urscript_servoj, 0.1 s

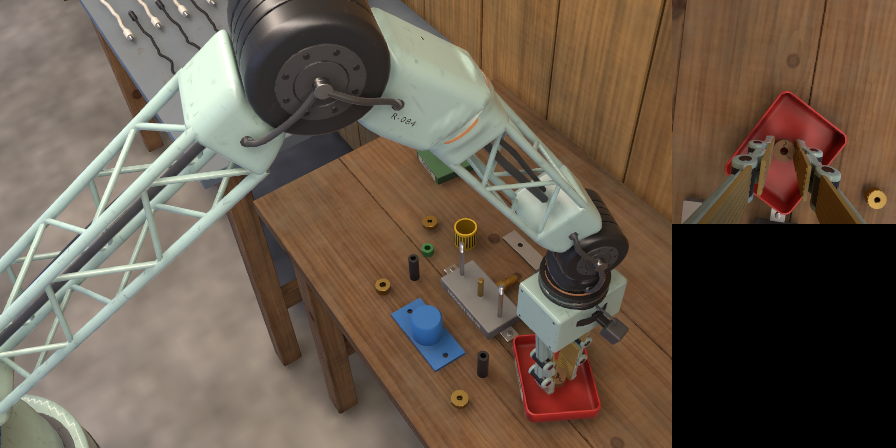R joints 17 48 100 0 32 -108, 798 -234 28, 0 0 -100, -100 -2 0, 31. Torso joints 161. Camera 313 -652 1140, 24 60 -76, 86 -50 -12
servoj([0.2958, 0.8389, 1.7391, 0.0000, 0.5637, -1.8822])
rq_move(211)
set_torso([0.161])

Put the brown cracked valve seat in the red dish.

servoj([0.2957, 0.8401, 1.7390, -0.0008, 0.5627, -1.8813])
rq_move(186)
